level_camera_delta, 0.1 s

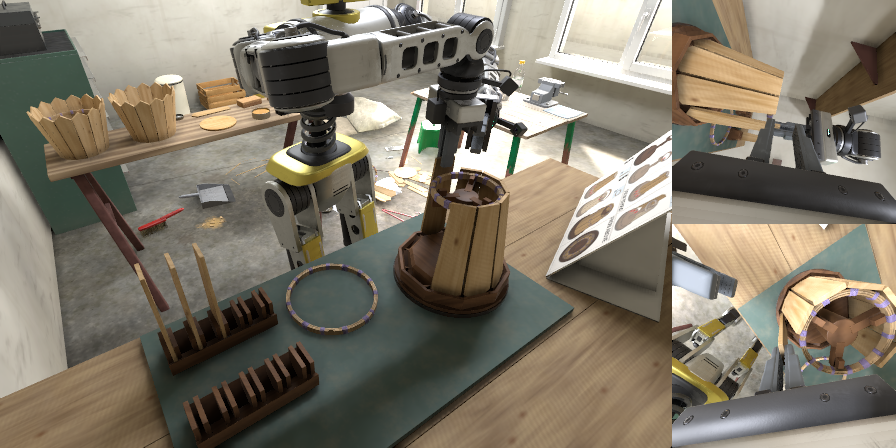R 198 338 661, -1 100 3, 26 3 -96, 5. L 278 335 731, -35 0 -94, 0 -100 0, 26. Base. Camera 568, -1 59 81, 100 1 0

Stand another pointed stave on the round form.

R500509500501500500495 L500500500 B500500500
